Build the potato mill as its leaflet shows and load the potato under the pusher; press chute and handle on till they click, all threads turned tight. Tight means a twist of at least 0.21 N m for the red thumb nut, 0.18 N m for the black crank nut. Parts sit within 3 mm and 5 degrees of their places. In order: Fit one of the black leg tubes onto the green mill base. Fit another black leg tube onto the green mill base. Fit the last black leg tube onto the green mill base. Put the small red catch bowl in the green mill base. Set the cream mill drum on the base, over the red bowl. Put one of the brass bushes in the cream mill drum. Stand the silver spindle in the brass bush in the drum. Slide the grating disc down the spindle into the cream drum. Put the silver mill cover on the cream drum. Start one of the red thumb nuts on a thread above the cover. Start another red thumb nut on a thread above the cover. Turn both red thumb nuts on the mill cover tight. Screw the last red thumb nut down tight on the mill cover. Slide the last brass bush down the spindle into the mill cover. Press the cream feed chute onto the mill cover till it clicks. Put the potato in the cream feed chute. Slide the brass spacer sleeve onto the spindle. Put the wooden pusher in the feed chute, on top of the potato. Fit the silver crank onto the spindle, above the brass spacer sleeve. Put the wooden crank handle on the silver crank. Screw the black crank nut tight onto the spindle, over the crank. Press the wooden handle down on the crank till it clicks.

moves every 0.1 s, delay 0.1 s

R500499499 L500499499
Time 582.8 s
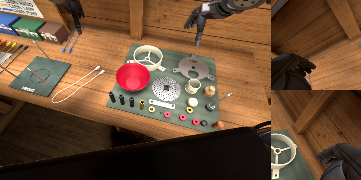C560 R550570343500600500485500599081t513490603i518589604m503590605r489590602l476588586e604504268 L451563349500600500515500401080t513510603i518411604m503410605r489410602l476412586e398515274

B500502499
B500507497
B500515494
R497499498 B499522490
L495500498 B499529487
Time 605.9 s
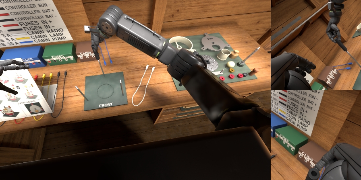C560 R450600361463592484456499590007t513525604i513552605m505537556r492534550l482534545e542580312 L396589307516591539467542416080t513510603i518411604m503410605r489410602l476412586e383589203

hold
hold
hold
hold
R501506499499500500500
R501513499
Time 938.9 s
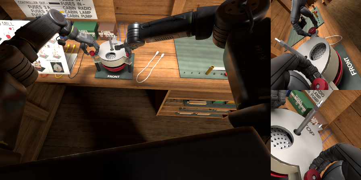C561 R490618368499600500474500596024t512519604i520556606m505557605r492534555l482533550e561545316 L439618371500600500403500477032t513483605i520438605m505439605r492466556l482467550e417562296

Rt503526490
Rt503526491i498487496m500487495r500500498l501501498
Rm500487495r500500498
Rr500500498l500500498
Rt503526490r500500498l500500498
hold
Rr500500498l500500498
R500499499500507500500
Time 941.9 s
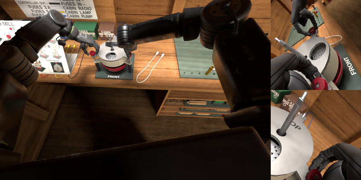C561 R490618368499600500514500599021t508522604i521554605m506558605r491536547l481535542e553546317 L440618371500600500403500477032t513483605i520438605m505439605r492466556l482467550e417563296

hold
hold
R502499500500509500500
R501499500500515500500t515527489i497487496m500486495e485501500
R499499500500514500500m500489496
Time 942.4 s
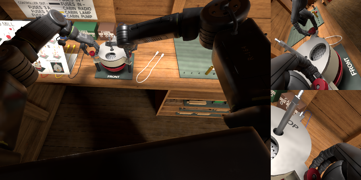C560 R490618369499600500518500598020t511522604i520555605m504554604r491536547l481535542e552547318 L439618372500600500403500477032t513483605i520438605m505439605r492466556l482467550e416563296

hold
hold
R499499500500502500500
hold
hold
Rt508515496i498493498m500495498
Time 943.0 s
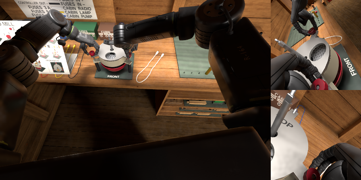C560 R490618369500600500528500596020t511522604i520555605m505554604r491536547l481535542e549546318 L439618372500600500403500477032t513483605i520438605m505439605r492466556l482467550e417563296

Rt500501500i500500501m500499500
Rt500499500i500501500m500501500
Rt501499500i500502500m500502500
Rt502499500i500503500m500503500
R499499498t502499500i500503500m500503500
Rt503496500i500504500m500505501r500498502l500499503
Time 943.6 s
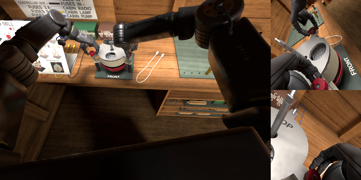C561 R490618369500600500528500596026t509518604i520557605m505556604r491536547l481535542e549546317 L439618372500600500403500477032t513483605i520438605m505439605r492466556l482467550e417563296

Rt504497500i500504500r500499503l500499502
Rt503499500r500498506l501498505
Rt501501500l501499502
Rr500500503
Rr500500502l501499502
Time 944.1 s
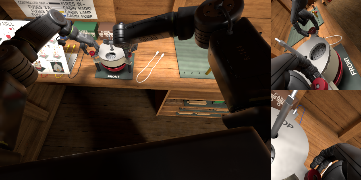C561 R490618369500600500528500596032t513516604i520562606m505561605r491534553l482533547e549546317 L439618372500600500403500477032t513483605i520438605m505439605r492466556l482467550e417563296

hold
Rr500500502
Rl500500501
hold
R501498499l500500501 L501498497
R501493499 L501492497
R501486499 L501485498
R501482499l500501501 L501482498
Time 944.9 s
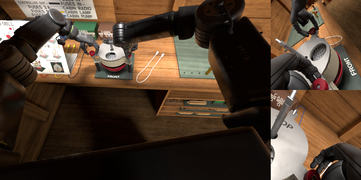C561 R490616369500600500528500596032t513517604i520562606m505561605r491534555l482532550e550545317 L440616371500600500403500477032t513483605i520438605m505439605r492466556l482467550e416562295

R501483498 L501482497
R501488499 L501487497
hold
hold
hold
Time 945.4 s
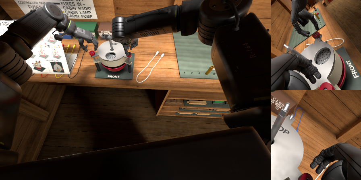C560 R490612369500600500528500596032t513517604i520562606m505561605r491534555l482533550e550543317 L439612372500600500403500476032t513483605i520438605m505439605r492466556l482467550e415560295

hold
hold
R510498498t500496500i499504500m500505500e504492499 L496497490501499500500
R521497498e512486498 L489494481501498500500
R539496500500502500500t500497500e527485497 L479492466502495498500e444493466
R553497502500503500500i500501500e539489495 L470492454503491496500e433493451
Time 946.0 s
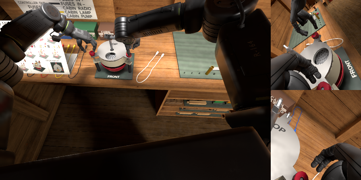C561 R496611369500600500529500596040t513513604i520565606m505566605r491534555l482533550e555539316 L436611367500600501403500474032t513483605i520438605m505439605r492466556l482467550e405558290

R563498505500505500500e546494493 L465492445504487494500e430494439
R568500507500506500500e547498491 L462493440504484493500
R569501509500507500500e548504489 L462493439505482493500
R570502510500508500500 L462494440506480492500
R570503511500509500500 L463495441506479492500
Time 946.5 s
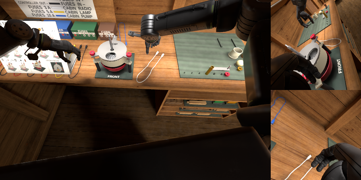C560 R520611372499600500536500593040t513513604i520565606m505566605r491534555l482533550e571538314 L422608347506599508411509456032t513483605i520438605m505439605r492466556l482467550e382556267

R570504511500509499500 L464496443506479491500
R569504510500509499500e533504485 L464496444506479491500
R569504509500510500500 L465496445506479491500
R570505507500510500500 L464496444506478492500
R570506505500511500500 L464497443506479492500
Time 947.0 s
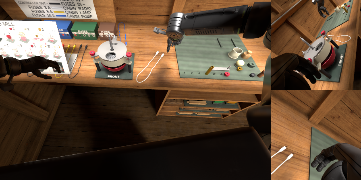C560 R549613377499600500548500588040t513513604i520565606m505566605r491534555l482533550e588540307 L407607324513597521430524433032t513483605i520438605m505439605r492466556l482467550e370555233

R570507501500511500500 L463497442506479492500
R570507498500511499500 L462497442506480492500
R570508494500510499500e529516478 L462498441506481493500e520495428
R569509492500510499500 L462499442505483494500e525503432
R569510488500511500500 L465500447504487495500
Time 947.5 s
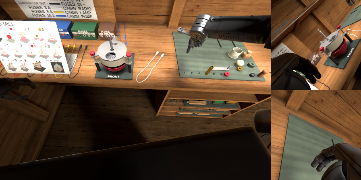C560 R581617377500600500562501579040t513513604i520565606m505566605r491534555l482533550e603546297 L390605299515592536458539418032t513483605i520438605m505439605r492466556l482467550e376550195

R568511486500511500500 L470501453503491496500
R567512484500511500500 L477502464
R566513482500510499500 L483503474
R566515481501509499500e517506477 L490503485500499499500
R565517480500509499500e516507479
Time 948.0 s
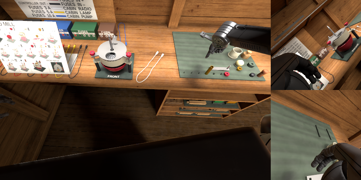C560 R609622370499600500573501569040t513513604i520565606m505566605r491534555l482533550e612550286 L380606285515591539466542416032t513483605i520438605m505439605r492466556l482467550e383554182

R564519481500508500500e512510481
R563522482500508500500e509513485
R562526485500507500500
R559530487501506499500
R550534490501504499500
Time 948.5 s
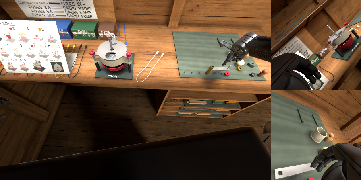C560 R632630364499600499579501561040t513513604i520565606m505566605r491534555l482533550e616553281 L379606284516591539467542416032t513483605i520438605m505439605r492466556l482467550e383554181

R539536494501503499500
R525532497
R514525498
R505515499
hold
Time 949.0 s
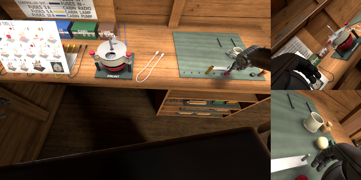C560 R646643362499600500581501558040t513513604i520565606m505566605r491534555l482533550e613560285 L379606284516591539467542416032t513483605i520438605m505439605r492466556l482467550e383554181

hold
R500500499 L500499499
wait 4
R499499499 L499500500
hold
R499499499 L499500500
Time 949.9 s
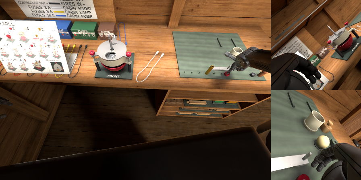C560 R646644362500600500581500558040t513513604i520565606m505566605r491534555l482533550e612561286 L379605285516591539467542416032t513483605i520438605m505439605r492466556l482467550e383554181

hold
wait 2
R500504499
R500509498
R500514498
R499517499
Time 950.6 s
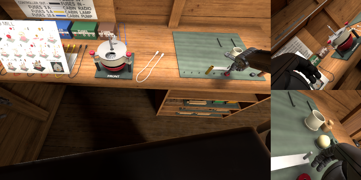C560 R646646362500600500581500558040t513513604i520565606m505566605r491534555l482533550e612562286 L379605285516591539467542416032t513483605i520438605m505439605r492466556l482467550e383554182

R500516499
R500513499 L500500499
R500508499
hold
hold
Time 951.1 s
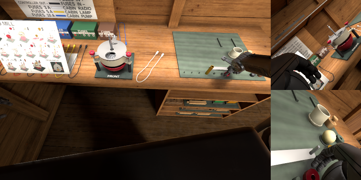C560 R646652362500600500581500558040t513513604i520565606m505566605r491534555l482533550e610566288 L379606285516591539467542416032t513483605i520438605m505439605r492466556l482467550e383554182

Rt500503500i500497500m500497500
Rt500505500i500495500m500495500
Rt500505500i500495500
Rt500505500i500494500m500495500
Rt500504500i500494500m500495500
